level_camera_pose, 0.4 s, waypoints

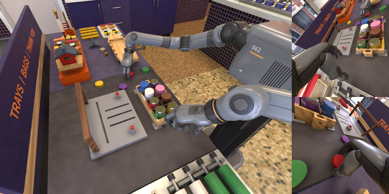R -108 604 790, 0 100 0, -32 0 -95, 55, tips 17 11 124, 27 85 125, 6 79 124, -13 40 66. L 132 429 263, 0 100 0, 93 0 -38, 68, tips 16 -4 124, 27 -88 125, 6 -89 124, -13 -40 66. Base. Camera 620, 0 73 69, 100 -1 0
R473651447500600500468500405055t500500500i500500500m500500500r500500500 L533607316500600500593500462068t500500500i500500500m500500500r500500500 B500500500

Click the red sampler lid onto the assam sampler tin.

R473652447500600500468500405047t499501500i500495500m500497501 Lr500500499
